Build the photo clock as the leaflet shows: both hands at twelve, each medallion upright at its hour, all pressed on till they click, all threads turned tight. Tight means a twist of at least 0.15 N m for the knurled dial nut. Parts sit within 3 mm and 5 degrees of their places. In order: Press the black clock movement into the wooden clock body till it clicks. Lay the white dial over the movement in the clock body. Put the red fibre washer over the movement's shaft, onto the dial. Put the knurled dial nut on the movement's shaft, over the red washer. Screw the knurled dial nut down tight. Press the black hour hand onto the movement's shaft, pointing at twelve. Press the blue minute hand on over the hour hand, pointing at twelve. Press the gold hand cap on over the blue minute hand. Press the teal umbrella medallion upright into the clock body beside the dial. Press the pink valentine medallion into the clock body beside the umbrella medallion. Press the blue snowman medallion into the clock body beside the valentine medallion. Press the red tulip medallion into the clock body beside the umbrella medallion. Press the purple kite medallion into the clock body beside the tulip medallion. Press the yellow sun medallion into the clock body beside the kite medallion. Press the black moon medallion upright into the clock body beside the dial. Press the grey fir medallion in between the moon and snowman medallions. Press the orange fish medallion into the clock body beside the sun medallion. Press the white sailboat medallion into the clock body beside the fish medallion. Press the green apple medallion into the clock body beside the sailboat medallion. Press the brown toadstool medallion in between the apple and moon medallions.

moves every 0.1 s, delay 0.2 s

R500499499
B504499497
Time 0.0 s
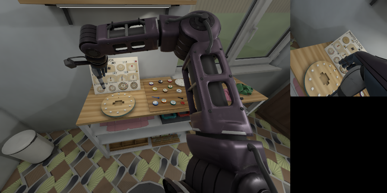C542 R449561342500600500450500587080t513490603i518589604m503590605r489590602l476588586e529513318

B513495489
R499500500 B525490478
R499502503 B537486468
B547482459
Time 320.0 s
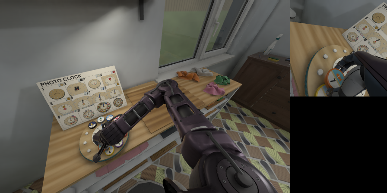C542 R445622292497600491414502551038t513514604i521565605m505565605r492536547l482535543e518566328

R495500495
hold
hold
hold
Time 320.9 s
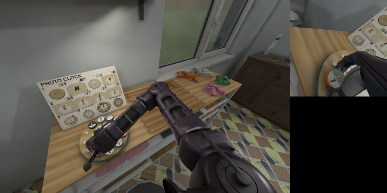C542 R442626289495599489414502551038t513514604i521565605m505565605r492536547l482535543e515569327

hold
hold
hold
hold
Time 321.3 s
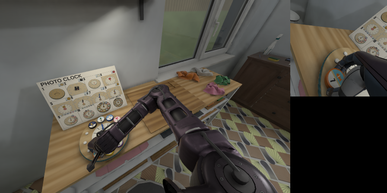C542 R442628289495599488413501550038t513514604i521565605m505564605r492536547l482535543e515570327

R500501499t501511498i499494499m500495499
Rt500499500i500499500m500499500
Rt500498500i500502500m500502500
R500500499t500496500i500504500m500505500
R500493499i500505500m500505500
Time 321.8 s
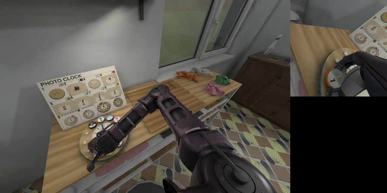C542 R442628289495599488413501550042t513511604i521566605m505565605r492536547l482535543e515570327

R500485499500500499500t500497500i500503500
R505486495503500498500t500498500i500501500r500500501l500500501e495488501
R511492490506500497500r500500503l500500502e489485500
R514499488509500497500t499500500i499500500r500499503l500499502e483484498
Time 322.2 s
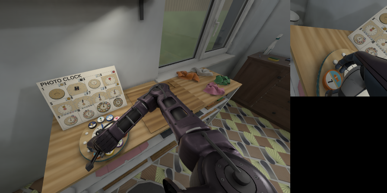C542 R443625289496599489414502550049t513508604i521570605m505570605r492536547l482535543e515568327

R514502489509500497500r500498505l500498505e481484497
R509506492506500497500r500499504l500499503e485488498
R504509496r500499504l500500503e489494497
R500511498r500500503l501500503e493498498
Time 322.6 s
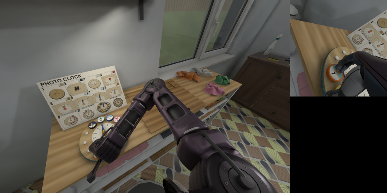C542 R448625286499600500414500550049t513508604i520571605m505570605r492534552l482533547e509562326

R500513499e496501499
R500513499m500501501e494499498
R500511499i500499501e494495499
R500503499m500501502e492486498
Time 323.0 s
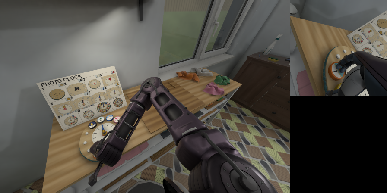C542 R447627286497600501414497551049t512508604i520570605m505570604r492534555l482533550e506560326

R500494499e493478499
R500486499m501501502e495474498
R500480499e497470498
R500485498m500499500e497477498
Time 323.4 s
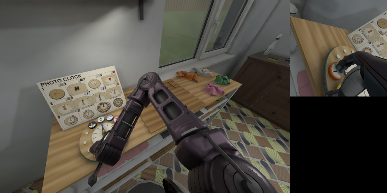C542 R449624285500600500414499551049t512508604i520570606m505571606r492534555l482533550e504553325

Rm500499499
hold
hold
hold
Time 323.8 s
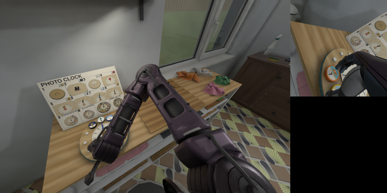C542 R448621285500600500414500550049t512508604i520570606m506570605r492534555l482533550e503548324

R505497511500503500500t500493500i500507500m500507500
R511495525500508500500
R520493544500514500500
R526492556500517500500e552488510
